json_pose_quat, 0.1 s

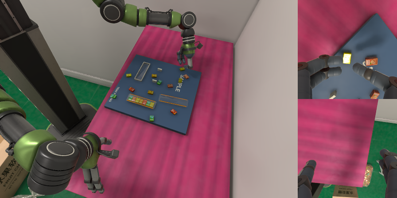R 646 -95 149, 15 7 -99, 58 -81 3, 126, tips 0 -75 146, 12 74 147, -12 74 147. L 546 553 52, 0 0 -100, 86 -51 0, 18, tips 0 18 129, 12 -17 131, -12 -17 131. Base. Camera 833 -123 716, -35 46 -82, 76 65 4
{"right": {"position": [0.646, -0.095, 0.149], "rotation": [0.011, -0.948, -0.305, -0.084], "gripper": 0.126, "thumb": [0.000, -0.075, 0.146], "index": [0.012, 0.074, 0.147], "middle": [-0.012, 0.074, 0.147]}, "left": {"position": [0.546, 0.553, 0.052], "rotation": [0.000, -0.869, -0.495, 0.001], "gripper": 0.018, "thumb": [0.000, 0.018, 0.129], "index": [0.012, -0.017, 0.131], "middle": [-0.012, -0.017, 0.131]}, "base": [0.000, 0.000, 0.000]}

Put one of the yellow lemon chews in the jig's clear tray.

{"right": {"rotation": [0.011, -0.948, -0.305, -0.085]}, "left": {"position": [0.545, 0.554, 0.041], "rotation": [0.001, -0.869, -0.495, 0.001], "gripper": 0.019, "thumb": [0.000, 0.019, 0.129]}}
